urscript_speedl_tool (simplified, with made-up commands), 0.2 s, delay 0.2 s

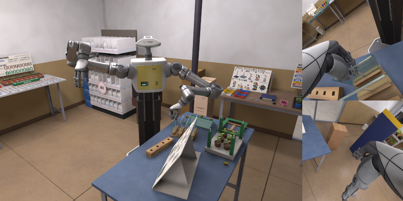R -436 369 1262, 0 100 0, -10 0 -99, 104, tips 9 -10 133, 25 112 135, 6 113 135, -11 113 131. L 176 726 1428, 5 100 -2, 93 -6 -37, 0, tips 18 -45 133, 23 -59 133, 4 -59 132, -11 -44 71. Base. Camera 851, -1 37 93, 100 2 0

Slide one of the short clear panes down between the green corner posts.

right: speedl(in_tool([0.000, 0.000, 0.000, 0.00, 0.00, 0.00]), a=5)
right: rq_move(0)
right: set_thumb([0.000, 0.000, 0.000])
right: set_index([0.000, 0.000, 0.000])
right: set_middle([0.000, 0.000, 0.000])
right: set_ring([0.000, 0.000, 0.000])
left: speedl(in_tool([-0.007, 0.017, -0.193, -0.01, 0.00, -0.02]), a=5)
left: rq_move(255)
left: set_thumb([0.000, 0.000, 0.000])
left: set_index([0.000, 0.000, 0.000])
left: set_middle([0.000, 0.000, 0.000])
left: set_ring([0.000, 0.000, 0.000])
set_base([0.000, 0.000, 0.00])
